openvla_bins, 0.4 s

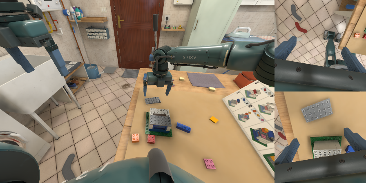R 102 9 542, 0 75 66, 100 -4 5, 110. L -274 -66 301, 0 75 66, 99 11 -12, 110. Base. Camera 487, 0 -75 -66

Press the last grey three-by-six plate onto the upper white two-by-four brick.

127 138 179 128 115 117 255 128 128 128 128 128 128 255 128 128 128
